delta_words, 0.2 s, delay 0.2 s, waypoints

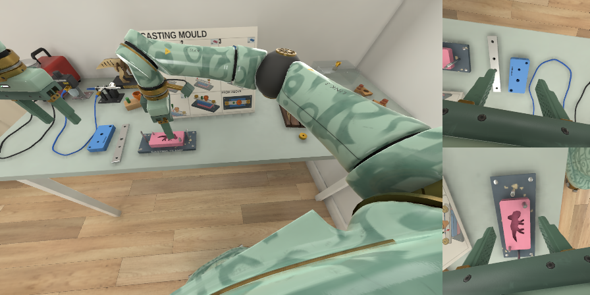R -167 346 340, 0 100 1, 23 1 -97, 68. L -425 269 293, 0 100 0, -100 0 3, 65. Base. Camera 431, 0 80 59, 100 0 0

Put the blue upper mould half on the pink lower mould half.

R right 64 up 13 away 4 tipnear 1 ccw 15 tipright 1 close 32 L left 13 down 41 away 30 ccw 6 B500500500
